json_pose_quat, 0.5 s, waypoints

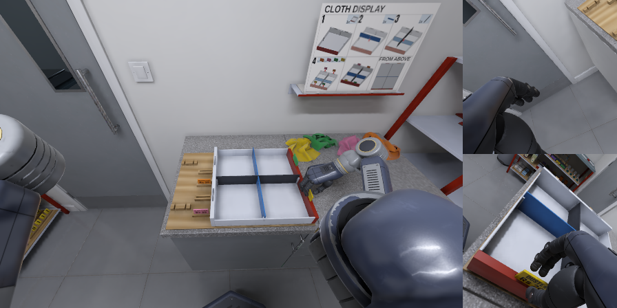R 297 -472 87, 3 6 -100, 44 90 6, 20, tips 15 29 125, 24 64 125, 7 64 126, -10 40 66, -21 39 59. L 357 382 264, 0 0 -100, -94 34 0, 96, tips 15 12 123, 21 -106 124, 4 -106 125, -13 -107 122, -28 -104 102. Base. Head -26 44. Camera 106 -38 645, 64 -32 -70, -44 -90 0
{"right": {"position": [0.297, -0.472, 0.087], "rotation": [0.006, 0.224, 0.974, 0.031], "gripper": 0.020, "thumb": [0.015, 0.029, 0.125], "index": [0.024, 0.064, 0.125], "middle": [0.007, 0.064, 0.126], "ring": [-0.010, 0.040, 0.066], "little": [-0.021, 0.039, 0.059]}, "left": {"position": [0.357, 0.382, 0.264], "rotation": [0.003, 0.575, -0.818, 0.000], "gripper": 0.096, "thumb": [0.015, 0.012, 0.123], "index": [0.021, -0.106, 0.124], "middle": [0.004, -0.106, 0.125], "ring": [-0.013, -0.107, 0.122], "little": [-0.028, -0.104, 0.102]}, "base": [0.000, 0.000, 0.000], "head": [-0.459, 0.772]}

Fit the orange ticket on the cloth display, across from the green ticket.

{"right": {"position": [0.305, -0.463, 0.118], "rotation": [0.007, 0.241, 0.970, 0.036], "middle": [0.007, 0.065, 0.126], "little": [-0.021, 0.040, 0.059]}}
